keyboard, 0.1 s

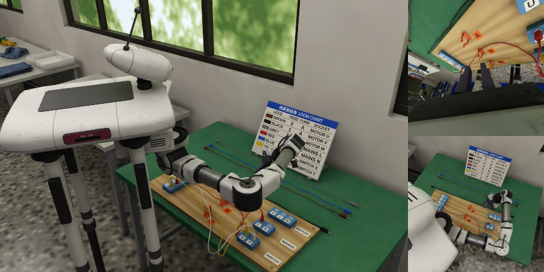R 194 885 1263, -57 78 25, 17 41 -90, 21. Base. Camera 1080, -2 48 88, 100 5 0

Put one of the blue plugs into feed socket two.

> a5 r1 w19 i3 q3 l1
